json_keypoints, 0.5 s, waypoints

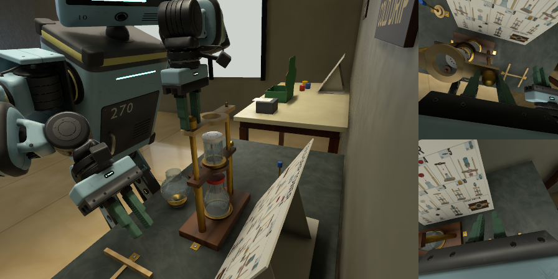R 471 -344 221, 64 1 -77, 0 -100 -1, 18. L 458 -140 354, -1 0 -100, 2 -100 0, 36. Base. Camera 760 -548 519, -49 78 -39, 86 50 -7
{"right": {"points": [394.2, -345.2, 313.3, 471.5, -325.6, 221.6, 471.3, -363.2, 221.1]}, "left": {"points": [458.9, -139.3, 473.5, 458.2, -167.8, 353.6, 456.9, -111.6, 353.4]}, "base": [0.0, 0.0, 0.000]}

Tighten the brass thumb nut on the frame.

{"right": {"points": [394.3, -345.1, 313.4, 471.5, -325.6, 221.8, 471.3, -363.1, 221.3]}, "left": {"points": [458.8, -138.9, 473.1, 482.7, -152.0, 353.0, 432.4, -127.0, 353.3]}}
